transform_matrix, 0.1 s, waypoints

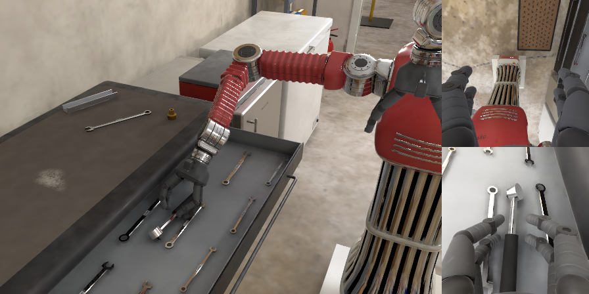R 560 -610 812, 72 -17 -67, 0 -97 24, 31, tips 18 -23 147, 18 23 147, -18 23 146, -18 -34 148. L 463 -82 1139, 0 0 -100, 0 -100 0, 126, tips 18 74 147, 18 -74 147, -18 -74 147, -18 74 147. Camera 1300 -103 1558, -77 -37 -52, -44 90 0
right matrix: 0.694 0.003 0.720 0.560 0.177 -0.970 -0.166 -0.610 0.697 0.243 -0.674 0.812; gripper: 0.031; thumb: 0.018 -0.023 0.147; index: 0.018 0.023 0.147; middle: -0.018 0.023 0.146; ring: -0.018 -0.034 0.148
left matrix: 1.000 0.000 -0.001 0.463 0.000 -1.000 -0.001 -0.082 -0.001 0.001 -1.000 1.139; gripper: 0.126; thumb: 0.018 0.074 0.147; index: 0.018 -0.074 0.147; middle: -0.018 -0.074 0.147; ring: -0.018 0.074 0.147

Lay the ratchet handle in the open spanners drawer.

right matrix: 0.691 0.002 0.723 0.562 0.176 -0.970 -0.165 -0.611 0.701 0.241 -0.671 0.810; thumb: 0.018 -0.024 0.146; ring: -0.018 -0.045 0.149
left matrix: 1.000 -0.001 -0.001 0.464 -0.001 -1.000 0.000 -0.083 -0.001 0.000 -1.000 1.139
